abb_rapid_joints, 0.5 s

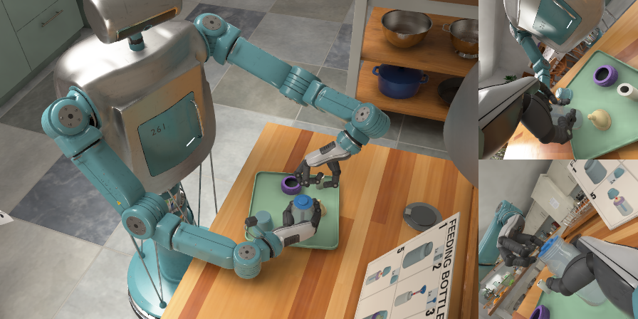R joints 45 -2 -24 51 104 -61 -2, 532 91 73, -46 89 -1, 89 46 0, 18, tips 15 26 123, 21 66 124, 4 52 124. L joints 73 17 -39 54 93 -107 -107, 542 118 111, 14 -30 -94, 72 68 -11, 19, tips 17 -23 106, 17 -71 107, 6 -43 74. Torso joints 338. Base. Camera 1025 -592 1067, -52 49 -70, 73 68 -6
T_ROB_R: MoveAbsJ [44.8,-2.2,-24.0,50.7,103.8,-60.7,-2.5], vmax, fine, tool0;
T_ROB_R: g_MoveTo 18.0;
T_ROB_R: Set_thumb [15.3,26.1,123.3];
T_ROB_R: Set_index [21.0,65.9,124.4];
T_ROB_R: Set_middle [4.2,52.2,124.4];
T_ROB_L: MoveAbsJ [73.1,16.7,-39.1,53.5,93.4,-106.7,-107.5], vmax, fine, tool0;
T_ROB_L: g_MoveTo 19.3;
T_ROB_L: Set_thumb [16.9,-22.9,106.5];
T_ROB_L: Set_index [16.9,-70.9,107.4];
T_ROB_L: Set_middle [6.4,-43.5,73.8];
Set_torso [338.0];
Set_base [0.0,0.0,0.0];

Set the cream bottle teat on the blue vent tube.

T_ROB_R: MoveAbsJ [44.7,-2.1,-24.1,51.2,103.6,-60.6,-2.0], vmax, fine, tool0;
T_ROB_R: g_MoveTo 3.5;
T_ROB_R: Set_thumb [15.8,33.1,122.2];
T_ROB_R: Set_index [20.8,63.6,123.6];
T_ROB_R: Set_middle [4.3,49.6,123.5];
T_ROB_L: MoveAbsJ [73.4,17.8,-45.8,50.5,94.4,-108.6,-130.8], vmax, fine, tool0;
T_ROB_L: Set_thumb [16.2,-22.3,106.5];
T_ROB_L: Set_index [16.9,-70.9,107.3];
T_ROB_L: Set_middle [6.4,-43.5,74.0];
Set_torso [336.8];
